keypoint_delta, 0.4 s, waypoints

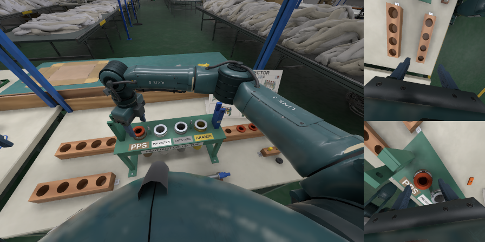R -172 366 299, 0 100 0, 28 0 96, 69. L -472 285 133, 0 100 1, 16 1 -99, 70. Base. Head -10 48. Camera 616, 0 75 67, 100 0 0

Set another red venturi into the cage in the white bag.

R633455572503500498497500500 L500500500
